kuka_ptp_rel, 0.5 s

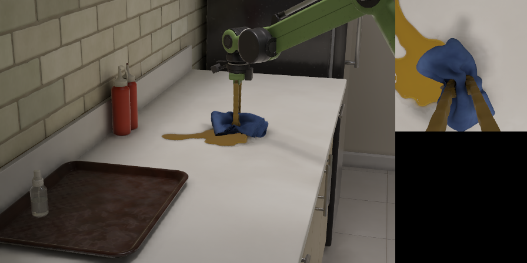R joints 38 40 115 1 90 -40, 710 -509 32, 0 1 -100, 4 -100 -1, 13. Torso joints 181. Camera 300 1436 655, 25 -91 -32, -96 -27 0

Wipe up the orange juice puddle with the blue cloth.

PTP_REL {A1 -2.56, A2 1.99, A3 -1.45, A4 -0.04, A5 -0.03, A6 2.56}
GRIP(7.7)
